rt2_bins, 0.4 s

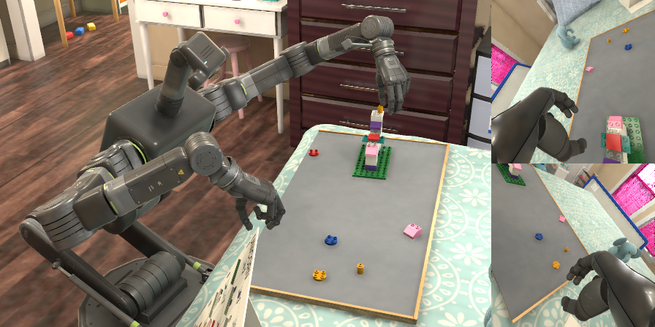R 558 -231 193, 2 -1 -100, 74 68 1, 28, tips 15 25 124, 24 68 126, 6 68 125, -10 40 66, -21 39 60. L 602 411 214, 4 -2 -100, -74 67 -4, 45, tips 15 -17 124, 24 -77 126, 6 -76 125, -10 -41 62, -22 -40 56. Base. Camera 1181 -1218 1000, -48 73 -49, 85 52 -5

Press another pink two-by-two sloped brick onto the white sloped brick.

0 128 128 128 128 128 128 181 128 128 128 128 128 128 128 128 128 128 128 128 128 128 128 179 51 125 129 131 149 132 128 128 128 128 128 128 128 128 128 128 128 130 129 129 130 128 128 128
